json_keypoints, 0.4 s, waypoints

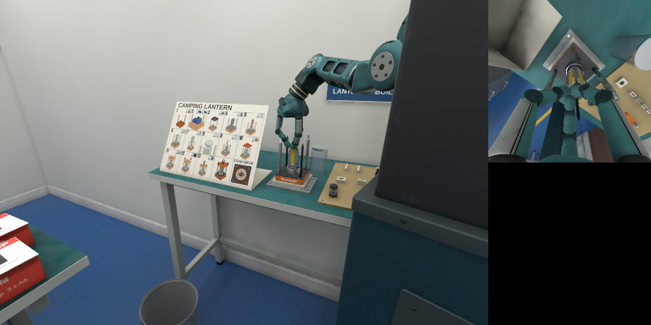R 253 472 141, -1 -2 -100, 48 -88 1, 5, tips 0 -10 152, 9 5 152, -10 5 152. Base. Camera -408 41 370, 66 66 -35, 70 -72 -2
{"arm": {"points": [254.2, 474.5, 260.5, 246.8, 483.1, 140.4, 258.5, 461.5, 140.6], "thumb": [0.0, -10.2, 151.7], "index": [9.1, 5.3, 152.4], "middle": [-9.5, 5.5, 151.8]}, "base": [0.0, 0.0, 0.000]}

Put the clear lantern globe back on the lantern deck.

{"arm": {"points": [252.7, 472.4, 303.2, 245.7, 484.3, 183.2, 259.2, 459.3, 183.3], "thumb": [0.0, -12.7, 152.1], "index": [10.4, 5.9, 152.9], "middle": [-10.1, 5.7, 151.6]}}
